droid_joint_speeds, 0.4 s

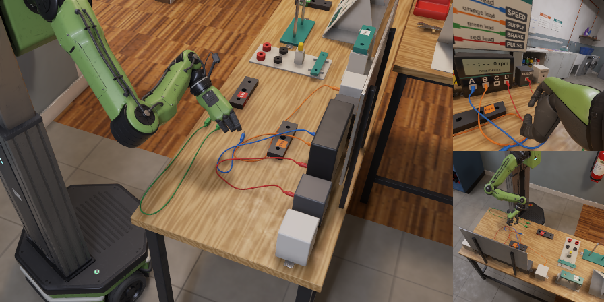R joints -22 55 123 -110 141, 323 -500 103, 34 -32 -88, -43 -89 16, 9, tips 17 30 106, 18 64 108, 7 44 74, -10 40 66. Torso joints 725. Base. Camera -451 -1189 1042, 51 48 -71, 68 -73 0

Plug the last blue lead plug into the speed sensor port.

[-0.12, 0.12, -0.02, 0.18, 0.05, 0.91, 0.000, 0.000, 0.000, 0.000, 0.000, 0.000, 0.000, 0.000, 0.000, 0.000, 0.000, 0.000, 0.000, 0.000, 0.000, 0.002]
